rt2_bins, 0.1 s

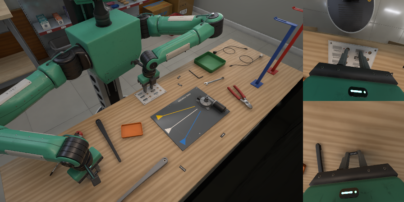R 485 -448 13, 1 1 -100, 13 -99 -1, 27. L 322 25 19, -10 2 -99, 15 99 0, 34. Base. Camera 798 -430 694, -45 46 -77, 72 69 -2

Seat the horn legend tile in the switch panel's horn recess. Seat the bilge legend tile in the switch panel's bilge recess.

0 126 135 137 128 128 126 206 136 128 136 128 128 113 158 128 128 128
